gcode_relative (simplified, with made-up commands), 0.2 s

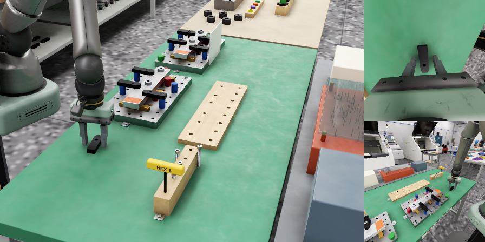R 26 -362 836, 0 0 -100, -50 87 0, 45. Base. Camera -693 -1235 1547, 68 53 -50, 63 -78 3

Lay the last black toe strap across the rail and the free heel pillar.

G91 G1 X0.0 Y0.0 Z-0.2 A0.0 B0.0 C0.0 S5.0
